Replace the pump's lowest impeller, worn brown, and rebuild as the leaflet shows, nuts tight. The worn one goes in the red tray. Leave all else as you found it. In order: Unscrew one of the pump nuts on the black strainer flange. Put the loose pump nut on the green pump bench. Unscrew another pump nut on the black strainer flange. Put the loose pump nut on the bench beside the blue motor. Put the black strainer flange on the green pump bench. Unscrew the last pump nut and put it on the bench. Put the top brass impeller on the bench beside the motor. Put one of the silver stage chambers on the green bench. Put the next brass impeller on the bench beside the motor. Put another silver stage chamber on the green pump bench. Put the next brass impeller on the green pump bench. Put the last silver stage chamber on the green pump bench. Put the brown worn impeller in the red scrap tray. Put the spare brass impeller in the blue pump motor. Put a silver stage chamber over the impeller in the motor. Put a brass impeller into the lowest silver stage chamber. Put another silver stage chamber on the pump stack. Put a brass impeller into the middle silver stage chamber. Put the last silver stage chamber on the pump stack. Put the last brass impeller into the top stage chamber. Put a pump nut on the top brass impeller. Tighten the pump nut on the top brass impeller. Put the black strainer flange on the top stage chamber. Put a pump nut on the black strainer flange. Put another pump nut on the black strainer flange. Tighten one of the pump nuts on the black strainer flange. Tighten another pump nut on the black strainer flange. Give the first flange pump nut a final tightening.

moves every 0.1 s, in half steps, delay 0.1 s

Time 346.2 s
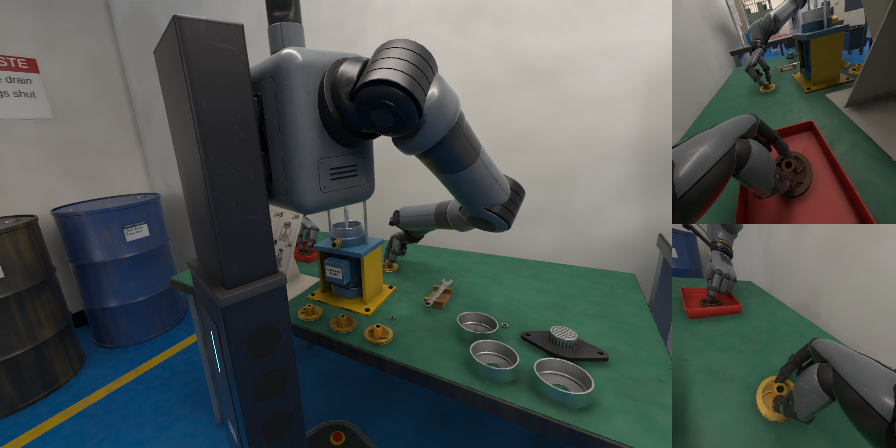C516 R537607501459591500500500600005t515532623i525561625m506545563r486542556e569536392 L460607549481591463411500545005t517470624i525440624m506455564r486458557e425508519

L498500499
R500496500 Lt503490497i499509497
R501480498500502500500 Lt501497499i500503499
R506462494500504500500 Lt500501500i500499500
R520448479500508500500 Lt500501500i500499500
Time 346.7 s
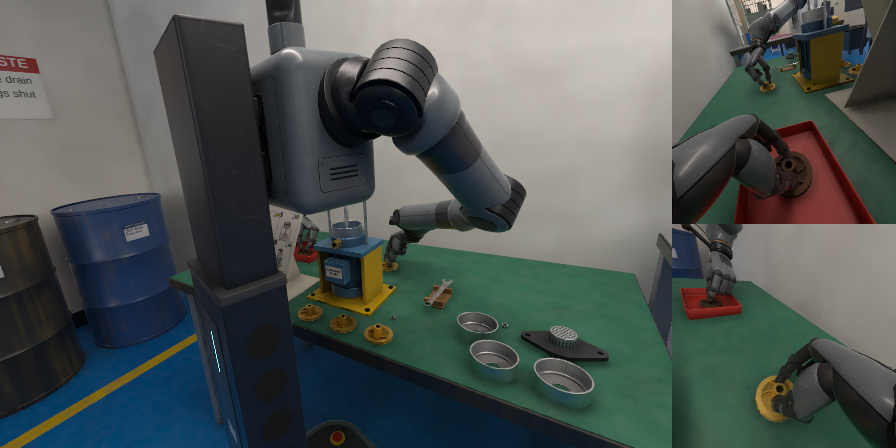C516 R537606501459591500501500600005t517531623i525561625m506545563r486543556e569536392 L460607549481591463411500545006t517470623i525439625m506455564r486458557e424508519

R538440465500510500500 Lt500502500i500499500
R552436454500512500500 Lt500503500i500498500
R558438447500512500500 L500496500t500503500i500498500
R561438443499514502500 L500474500
R561438443499514502500 L501450498i500498500m500501505r500501504
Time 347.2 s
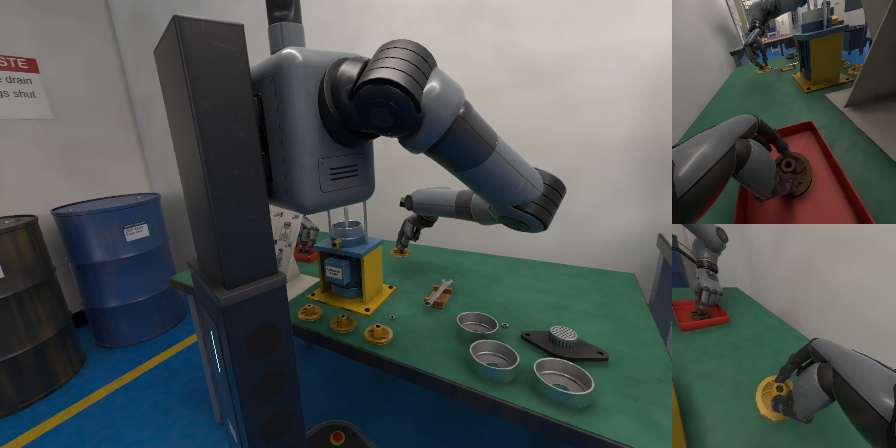C516 R548590492460591505511500599005t517531623i525561625m506545563r486543556e577532377 L460607549481591463411500545011t516473624i525436625m506455564r486458557e424508519

R561438443500514500500 L509434496503494499500m500502507r500501505
R562438444500514500500 L520428494506488499500m500501507r500501505
R561438443499512502500e523452436 L545426488508484498500i500499500m500500506r500501505
R562438444499512502500e520448437 L566426484510482499500m500499504r500501505
R562438444500514500500e513448437 L577426482510480499500m500499503
